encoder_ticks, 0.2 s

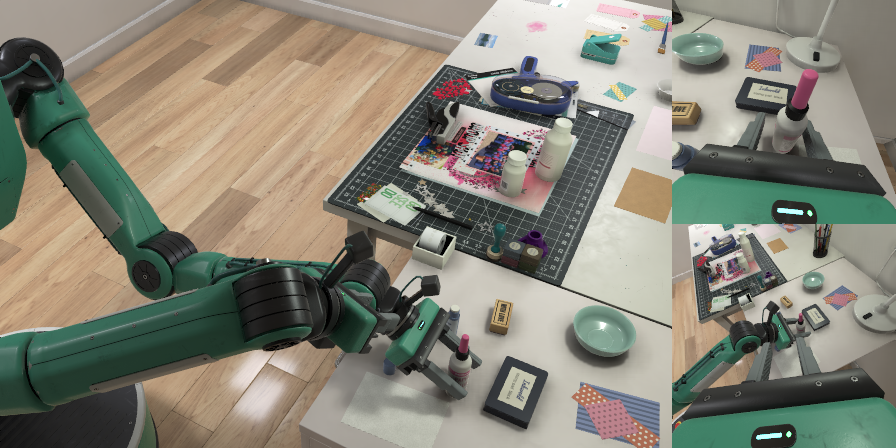R joints 89 2 -66 41 -80 64 -38, 824 109 259, 23 73 -64, 95 -31 0, 36. L joints 50 -11 17 60 -10 -47 168, 924 237 37, 86 1 -50, 1 -100 0, 54. Torso joints 496. Camera 1062 -438 946, -35 65 -67, 88 48 1
3063,2066,1300,2516,1140,2776,1611,36,2612,1928,2242,2726,1932,1518,3962,54,496

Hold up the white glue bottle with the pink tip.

3063,2066,1300,2515,1141,2776,1610,36,2612,1928,2242,2726,1932,1519,3962,54,496
